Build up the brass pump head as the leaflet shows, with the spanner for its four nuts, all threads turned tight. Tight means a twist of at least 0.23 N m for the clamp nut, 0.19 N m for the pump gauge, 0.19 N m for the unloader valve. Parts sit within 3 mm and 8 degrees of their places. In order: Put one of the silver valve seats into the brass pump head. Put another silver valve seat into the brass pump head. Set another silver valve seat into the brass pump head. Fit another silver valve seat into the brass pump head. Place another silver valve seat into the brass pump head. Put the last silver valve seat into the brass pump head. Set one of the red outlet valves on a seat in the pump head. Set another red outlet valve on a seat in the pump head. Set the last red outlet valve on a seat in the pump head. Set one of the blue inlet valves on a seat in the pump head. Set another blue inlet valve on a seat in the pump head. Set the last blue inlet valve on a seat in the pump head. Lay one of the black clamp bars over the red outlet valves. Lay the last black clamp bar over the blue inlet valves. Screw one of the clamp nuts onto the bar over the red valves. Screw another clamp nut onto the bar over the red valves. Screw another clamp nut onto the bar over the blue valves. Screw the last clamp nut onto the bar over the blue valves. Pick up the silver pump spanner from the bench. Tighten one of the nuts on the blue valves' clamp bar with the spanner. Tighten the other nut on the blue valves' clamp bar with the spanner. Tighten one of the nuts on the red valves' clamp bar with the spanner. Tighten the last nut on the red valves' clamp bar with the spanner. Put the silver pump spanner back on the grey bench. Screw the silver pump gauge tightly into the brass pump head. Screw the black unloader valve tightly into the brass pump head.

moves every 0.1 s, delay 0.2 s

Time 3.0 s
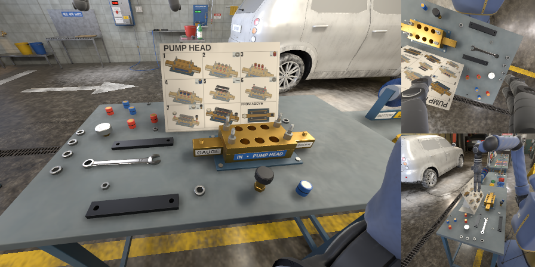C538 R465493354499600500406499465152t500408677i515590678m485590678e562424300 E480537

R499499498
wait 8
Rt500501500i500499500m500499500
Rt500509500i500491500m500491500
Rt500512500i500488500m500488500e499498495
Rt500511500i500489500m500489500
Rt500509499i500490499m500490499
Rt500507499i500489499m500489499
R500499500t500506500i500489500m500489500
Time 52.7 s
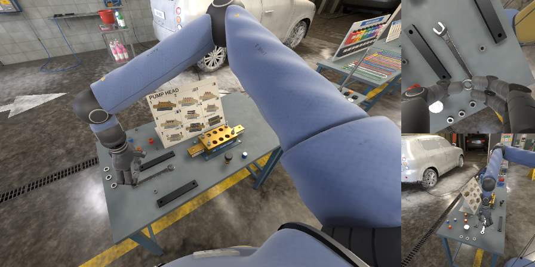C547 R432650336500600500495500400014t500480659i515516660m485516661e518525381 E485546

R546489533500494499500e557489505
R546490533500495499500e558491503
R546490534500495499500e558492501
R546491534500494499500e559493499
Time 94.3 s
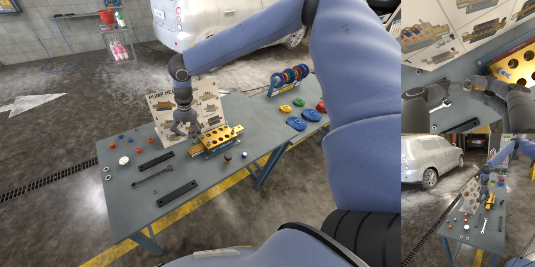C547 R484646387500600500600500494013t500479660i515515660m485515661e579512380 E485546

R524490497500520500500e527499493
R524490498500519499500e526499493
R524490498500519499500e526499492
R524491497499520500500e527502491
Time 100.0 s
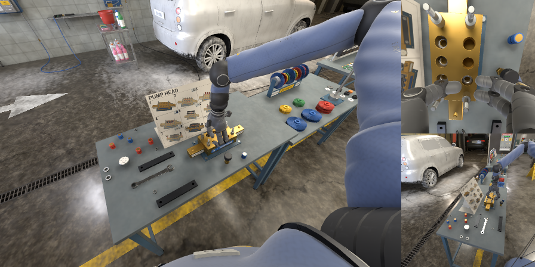C547 R519651384500600500550500414025t500476659i515523660m485523660e616522371 E485546

R506493470500519499500t500477517i500526518m500526518e508498495
R505498470500519500500t500473516i500522513m500522513e510502495
R503504477500514500500t500478510i500513505m500513505
R502507486499508500500t500488503i500510502m500510502
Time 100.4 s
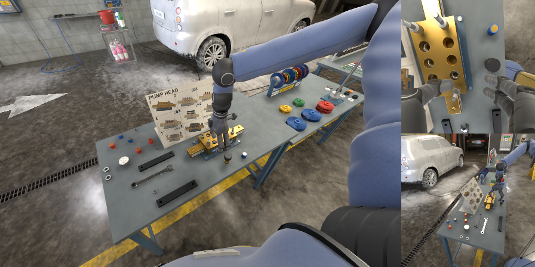C547 R521647375500600500530500405069t500455671i515547675m485547675e619519368 E485546

R500505494499503500500
Ri500505501
hold
hold
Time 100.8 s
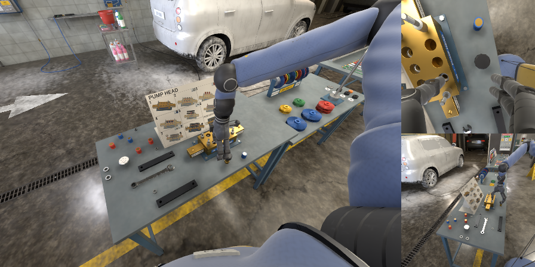C547 R522650370500600500519500402098t500438677i515559678m485559678e620521368 E485546

hold
R499504500
R498508500
R498510499
R499508499
R499506499
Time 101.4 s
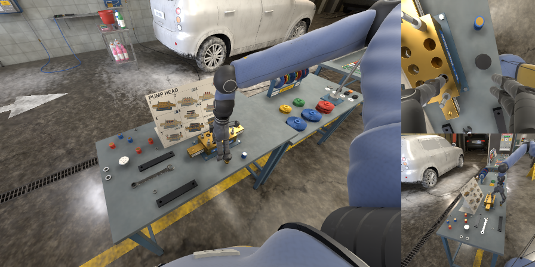C547 R522651370500600500520500402099t500439677i515560678m485560678e620522369 E485546

R499505499
R499505498
R500505498t500499500
R500505499
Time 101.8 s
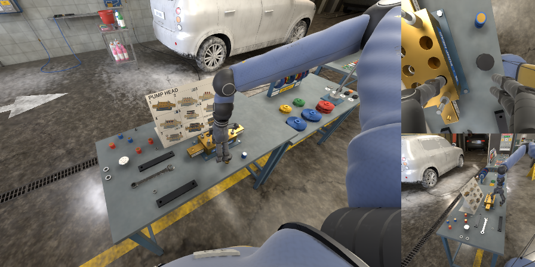C547 R521655370500600500520500402099t500439677i515560678m485560678e619524370 E485546

R500506499
R500506499
hold
hold
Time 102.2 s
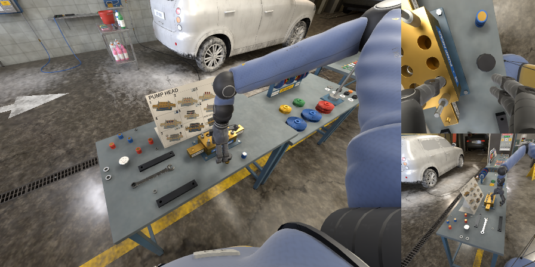C546 R522656370499600501520502402099t500439676i515560678m485560678e619526370 E485546

R500505499497501499500t500498501
hold
hold
Rt500497501
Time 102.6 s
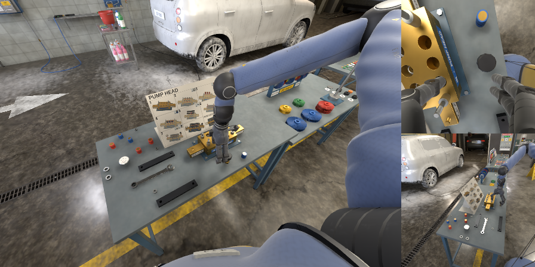C546 R521657371499600503519503402098t500439676i515560678m485560678e620526370 E485546

R500505499
R500504499
R500500499
R500494500t500497500e499496499
R499489501t500497500e501492498
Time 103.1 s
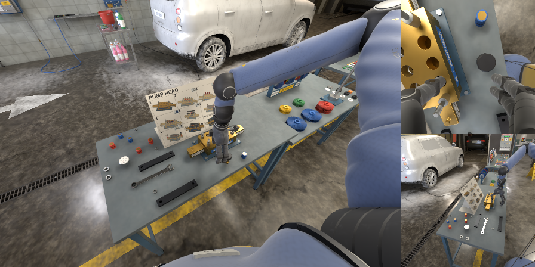C546 R521656371499600503519503402099t500439677i515560678m485560678e620526370 E485546

R499484502
R498483506
R497485511
R497489511t500500499
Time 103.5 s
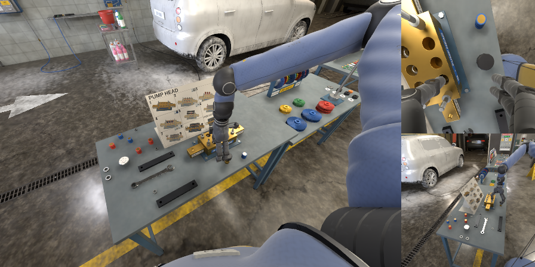C547 R522652371500600500519500402100t500437677i515560678m485560678e620523369 E485546

R497492508t500502500
R498495503
Rt500501500
hold
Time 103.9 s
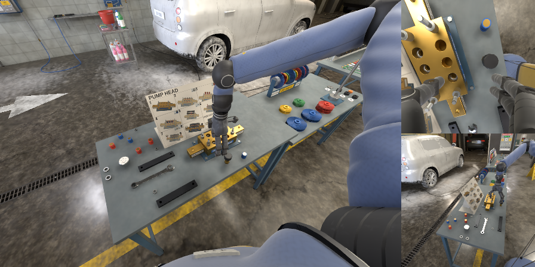C547 R521649375500600500519500402101t500437677i515560678m485560678e619521369 E485546

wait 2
R497491499500499500500
R493482497500498500500t500504500i500496500m500497500
R484477494501496500500t500512500i500488500m500489500e488485501
R473480491500493499500
